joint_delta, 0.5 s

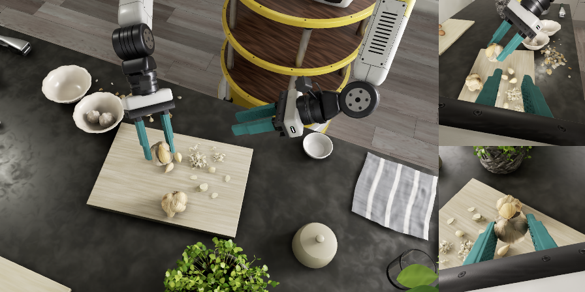R joints 16 80 63 59 124 -35 -42, 868 108 144, 42 59 -69, 89 -41 20, 48. L joints 30 44 3 87 64 61 37, 728 241 228, 47 -74 -48, -88 -41 -23, 34. Camera 1150 492 951, -41 -30 -86, -62 79 2

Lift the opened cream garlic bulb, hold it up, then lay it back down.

R554563633519540398218491 L412574471338399537613500
